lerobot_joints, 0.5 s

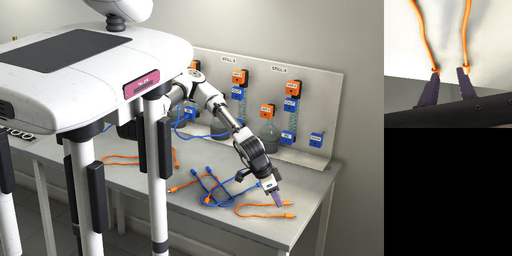R joints -10 92 110 129 -52 -64 -75, 512 -368 51, 25 -37 -89, 83 57 0, 32. Torso joints 678. Base. Camera -819 -816 999, 77 46 -44, 51 -86 1
{"j1.pos": -9.7, "j2.pos": 92.0, "j3.pos": 109.6, "j4.pos": 129.1, "j5.pos": -52.1, "j6.pos": -64.1, "j7.pos": -74.9, "grip.pos": 29, "t1.pos": 677.8, "forward.pos": 0.0, "left.pos": 0.0, "turn_left.pos": 0.0}

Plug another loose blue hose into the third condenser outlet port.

{"j1.pos": -23.1, "j2.pos": 93.6, "j3.pos": 108.8, "j4.pos": 134.1, "j5.pos": -51.6, "j6.pos": -70.1, "j7.pos": -86.8, "grip.pos": 29, "t1.pos": 679.6, "forward.pos": 0.0, "left.pos": 0.0, "turn_left.pos": 0.0}
